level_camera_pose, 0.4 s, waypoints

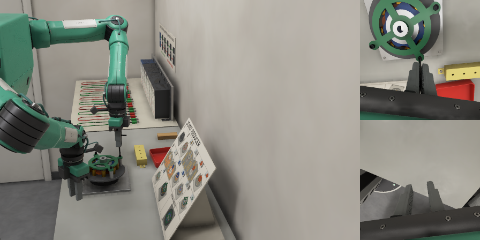R -333 722 1157, -1 100 0, 74 1 -67, 26. L -238 693 1495, 0 100 0, 10 0 100, 5. Base. Camera 843, 0 37 93, 100 -1 0
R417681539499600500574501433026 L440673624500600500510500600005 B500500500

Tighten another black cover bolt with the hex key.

L441673624500600500585500552000
